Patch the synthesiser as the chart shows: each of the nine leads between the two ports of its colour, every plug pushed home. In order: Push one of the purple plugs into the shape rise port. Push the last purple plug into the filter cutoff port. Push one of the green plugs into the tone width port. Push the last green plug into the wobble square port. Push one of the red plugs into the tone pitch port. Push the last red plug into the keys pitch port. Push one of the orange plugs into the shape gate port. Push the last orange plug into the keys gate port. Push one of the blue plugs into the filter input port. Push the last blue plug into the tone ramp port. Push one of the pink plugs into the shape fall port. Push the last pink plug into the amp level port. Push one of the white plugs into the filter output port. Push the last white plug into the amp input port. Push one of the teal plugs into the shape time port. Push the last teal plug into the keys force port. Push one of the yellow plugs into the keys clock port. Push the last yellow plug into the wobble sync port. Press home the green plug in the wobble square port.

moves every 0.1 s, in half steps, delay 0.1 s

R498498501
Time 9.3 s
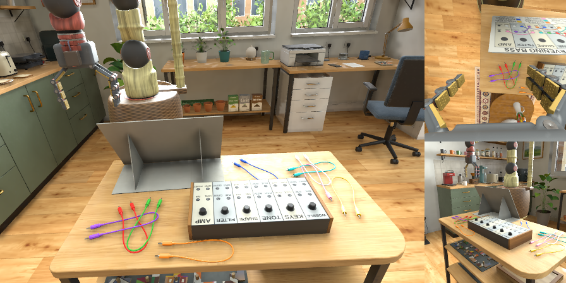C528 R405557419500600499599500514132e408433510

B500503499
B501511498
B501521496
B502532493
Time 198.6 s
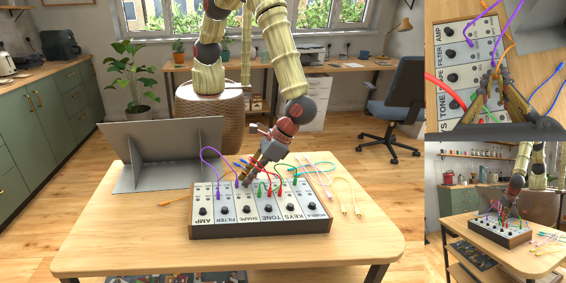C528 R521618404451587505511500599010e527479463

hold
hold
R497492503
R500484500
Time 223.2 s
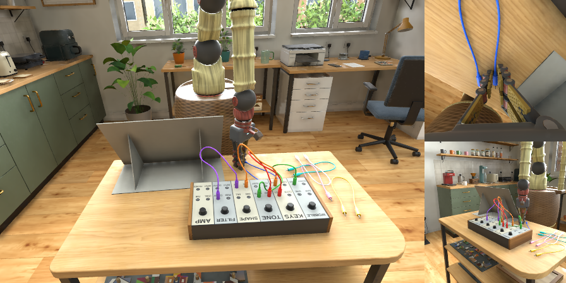C528 R522636454497600503423500436010e516465474

R497498503500500500504
hold
hold
hold
hold
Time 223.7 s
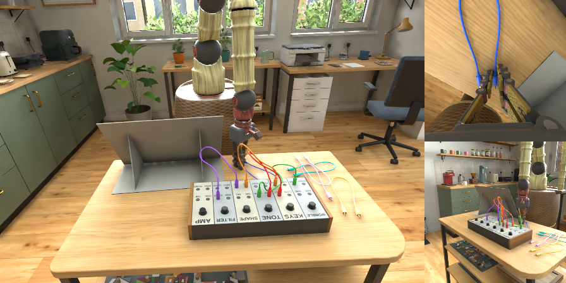C528 R522636454497600503423500436010e516465474

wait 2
R498480501
R498458501
R499430498499498498500
R497410497499496498500
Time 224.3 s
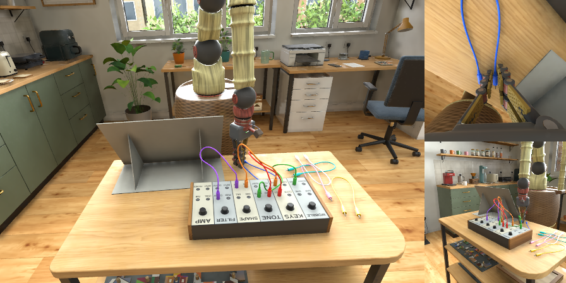C528 R522633454497600503423500436010e515462477

R497396490497494497500
R496388483497492497500
R496386477496488495500
R494384474495486494500
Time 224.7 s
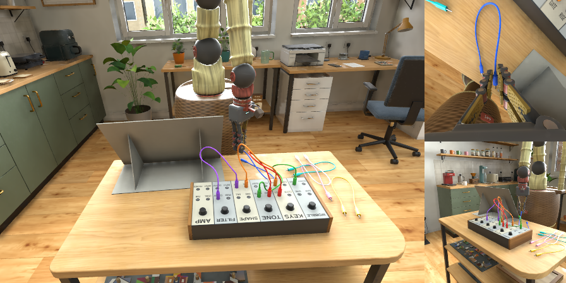C528 R521612452499600500426500433010e508447492

R494384471495486494500
R493382470494484492500
R492386462494480490500
R488390452492476488500
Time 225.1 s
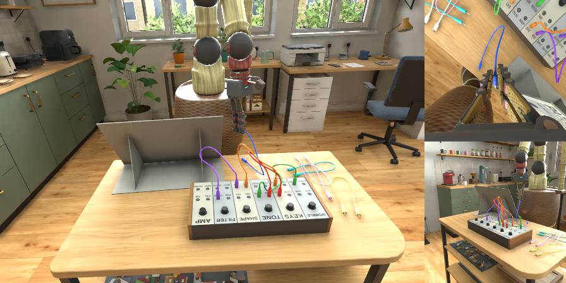C528 R520588446504600496434499425010e501436510

R485404436490470485500
R482424423489462481500
R477456417488458473500
R473486413486456468500
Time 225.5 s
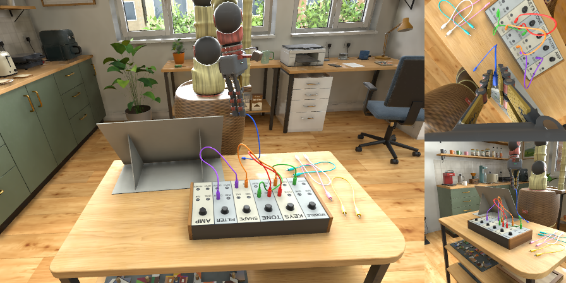C528 R518569434516598491451500413010e495432518

R470514421485460458500
R466532432484464450500
R464548442484470440500
R462566449486476431500
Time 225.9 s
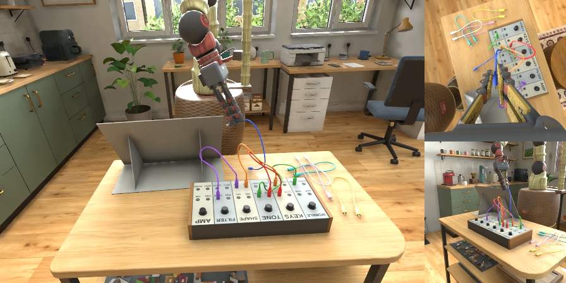C528 R512570417546589492479502402010e487439500

R461580454489482425500
R462590461493486430500
R471592472495488441500
R486588483496492459500
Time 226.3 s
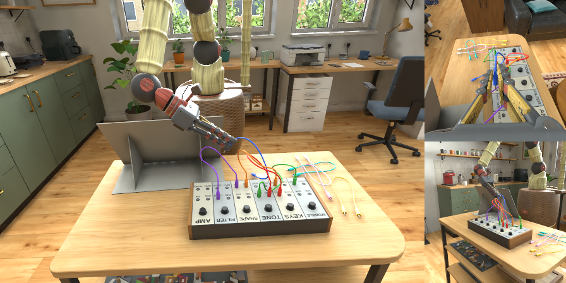C528 R504586406583556498496501400010e467465470

R501580492498496476500
R510572499500498487500
R515562503
R513552502
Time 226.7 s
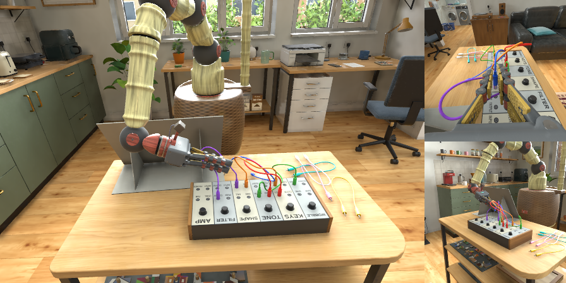C528 R502601403593537501501500400010e458489456

R510536502
R504518502
hold
hold
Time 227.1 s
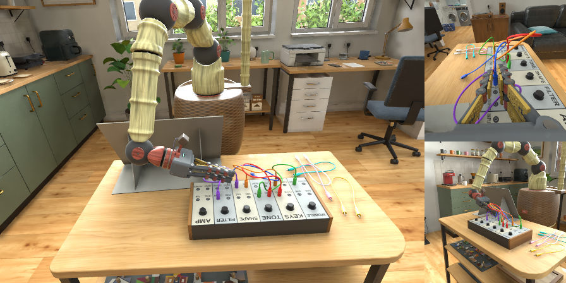C528 R504612403593536501501500400010e458496453

hold
hold
hold
R505498503
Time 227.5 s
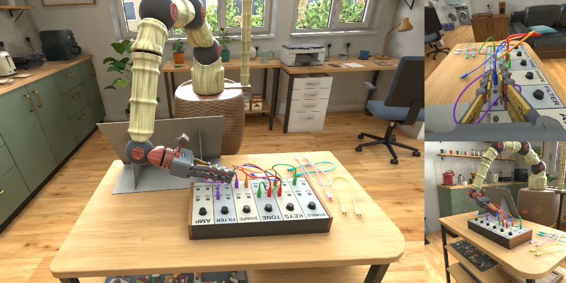C528 R504612403593536501501500400010e458496453

hold
hold
hold
R503504503
R505512503
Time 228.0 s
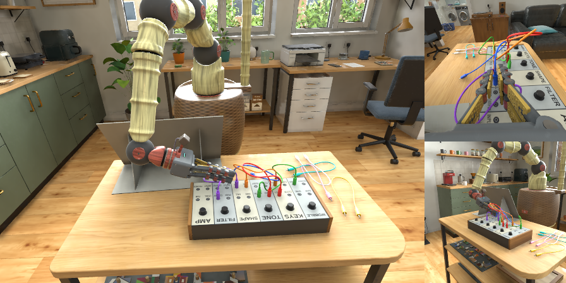C528 R505612403593536501501500400010e458496452

R505514503
R503512503
R501506502
hold
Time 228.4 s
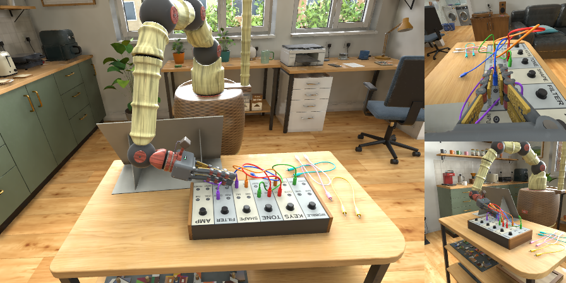C528 R505615404593536502502500400010e458498452

hold
R501498502
R501496502
hold
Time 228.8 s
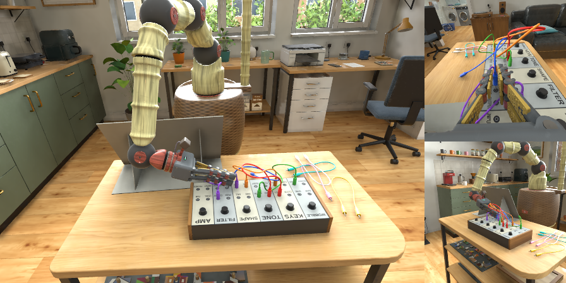C528 R505615404593536502502500400010e458499451

R500498503
R500502503
R498504501
R498506501
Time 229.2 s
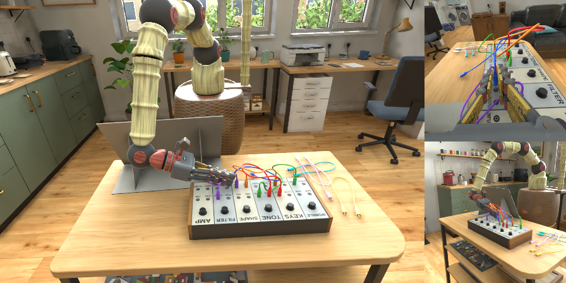C528 R505615404593536501501500400010e458499452

hold
R497508503500500506500
R496508501499500511500
R494508502499502524500
